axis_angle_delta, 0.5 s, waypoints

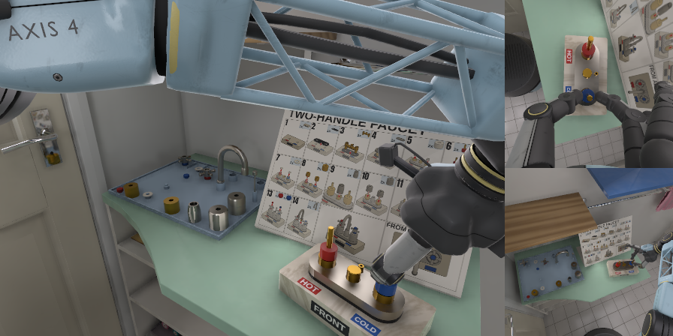R 643 -338 949, 15 39 -91, 97 -21 7, 21, tips 0 -23 176, 30 115 165, 0 21 178, -30 113 166. Camera 249 -393 1250, 72 56 -40, 61 -79 -1

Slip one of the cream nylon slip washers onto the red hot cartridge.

position: 0.0 0.0 1.9; gripper: 2.1; thumb: 0.0 -0.1 0.0; index: 0.0 0.9 -0.8; middle: 0.0 0.1 0.0; ring: 0.0 1.1 -0.8
